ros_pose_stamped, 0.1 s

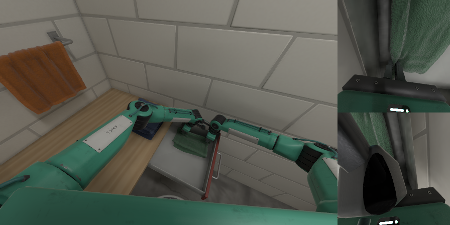R 568 -243 725, 2 5 -100, 91 -42 -1, 8. L 633 -74 721, 11 24 -96, -90 43 1, 9. Base. Camera 136 4 1453, 68 5 -73, 7 -100 0
right_pose: {position: {x: 0.5683, y: -0.2432, z: 0.7247}, orientation: {x: -0.844, y: -0.536, z: -0.021, w: 0.018}}
right_gripper: {position: 0.0081}
left_pose: {position: {x: 0.6333, y: -0.0744, z: 0.7206}, orientation: {x: -0.528, y: 0.839, z: 0.075, w: 0.110}}
left_gripper: {position: 0.0085}
base: {forward: 0.0000, left: 0.0000, turn_left: 0.000}

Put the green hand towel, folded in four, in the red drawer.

right_pose: {position: {x: 0.5688, y: -0.2444, z: 0.7235}, orientation: {x: -0.844, y: -0.536, z: -0.026, w: 0.012}}
right_gripper: {position: 0.0043}
left_pose: {position: {x: 0.6349, y: -0.0748, z: 0.7195}, orientation: {x: -0.528, y: 0.838, z: 0.072, w: 0.115}}
left_gripper: {position: 0.0056}
base: {forward: 0.0000, left: -0.0001, turn_left: 0.000}
